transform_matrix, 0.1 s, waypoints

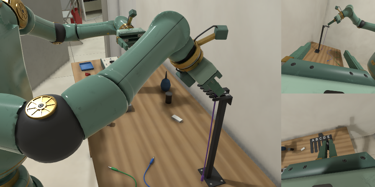R 669 -53 372, 64 21 -74, 30 -95 0, 8. L 483 343 332, 40 -91 -7, -91 -41 4, 110. Base. Camera 479 -590 693, 0 85 -53, 100 0 0
right matrix: 0.702 0.303 0.645 0.669 0.221 -0.953 0.207 -0.053 0.677 -0.003 -0.736 0.372; gripper: 0.008
left matrix: 0.064 -0.913 0.404 0.483 -0.048 -0.407 -0.912 0.343 0.997 0.039 -0.070 0.332; gripper: 0.110
base: 0.000 0.000 0.000

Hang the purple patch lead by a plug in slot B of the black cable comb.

right matrix: 0.696 0.309 0.649 0.651 0.219 -0.951 0.218 -0.059 0.684 -0.010 -0.729 0.374; gripper: 0.000
left matrix: 0.063 -0.913 0.404 0.482 -0.049 -0.407 -0.912 0.343 0.997 0.038 -0.070 0.333
